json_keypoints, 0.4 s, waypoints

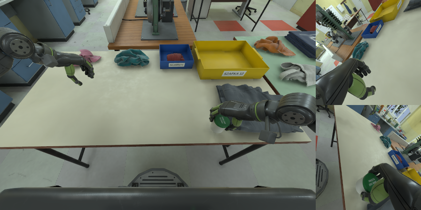R 324 -251 71, 0 0 -100, 68 73 1, 46, tips 15 18 124, 21 79 126, 3 79 125, -13 73 122, -27 75 109. L 496 313 153, 0 1 -100, -85 53 1, 40, tips 15 -20 124, 21 -74 125, 4 -74 125, -13 -75 122, -27 -77 109. Base. Head 0 54. Camera 94 0 516, 59 0 -81, 0 -100 0
{"right": {"points": [323.5, -251.7, 190.6, 301.6, -275.5, 70.4, 346.4, -226.9, 70.8], "thumb": [15.2, 18.0, 124.1], "index": [20.7, 79.4, 125.6], "middle": [3.5, 78.8, 125.5], "ring": [-12.6, 73.1, 121.9], "little": [-27.2, 74.8, 109.2]}, "left": {"points": [496.1, 312.7, 272.7, 470.6, 329.3, 152.8, 521.1, 297.6, 152.5], "thumb": [14.7, -19.8, 124.2], "index": [21.1, -74.3, 124.9], "middle": [4.0, -74.4, 125.3], "ring": [-12.5, -74.7, 122.1], "little": [-27.4, -76.5, 109.1]}, "base": [0.0, 0.0, 0.000], "head": [0.001, 0.943]}

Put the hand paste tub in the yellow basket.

{"right": {"points": [420.3, -262.9, 269.9, 400.1, -277.0, 149.7, 442.2, -247.5, 150.2], "thumb": [16.9, 35.9, 120.9], "index": [20.5, 65.8, 123.9], "middle": [3.8, 74.0, 124.5], "ring": [-12.6, 73.8, 121.8], "little": [-27.2, 75.4, 109.2]}, "left": {"points": [496.5, 312.9, 272.4, 471.2, 329.2, 152.6, 521.4, 297.7, 152.3], "thumb": [14.8, -19.5, 124.2], "middle": [4.1, -74.5, 125.3], "little": [-27.3, -77.0, 109.1]}}
